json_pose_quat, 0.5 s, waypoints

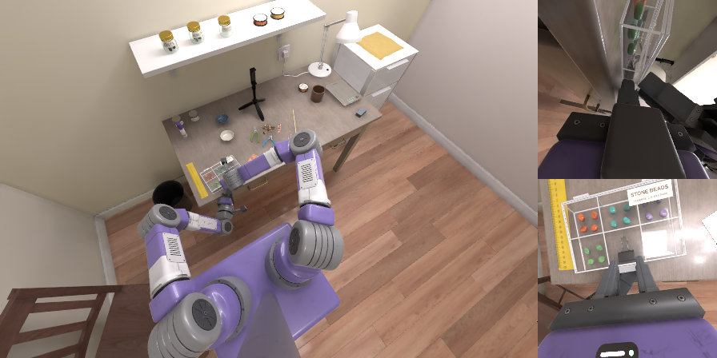R 497 -89 45, 47 4 -88, 8 -100 0, 31. L 485 -90 14, 80 -58 -13, 11 -8 99, 0. Camera 23 -33 941, 38 -23 -90, -52 -85 0
{"right": {"position": [0.497, -0.089, 0.045], "rotation": [0.010, -0.969, -0.040, -0.244], "gripper": 0.031}, "left": {"position": [0.485, -0.090, 0.014], "rotation": [0.586, 0.671, 0.341, 0.300], "gripper": 0.000}}

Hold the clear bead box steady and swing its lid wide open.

{"right": {"position": [0.493, -0.088, 0.054], "rotation": [0.009, -0.976, -0.039, -0.216], "gripper": 0.026}, "left": {"position": [0.491, -0.089, 0.010], "rotation": [0.583, 0.671, 0.345, 0.301]}}
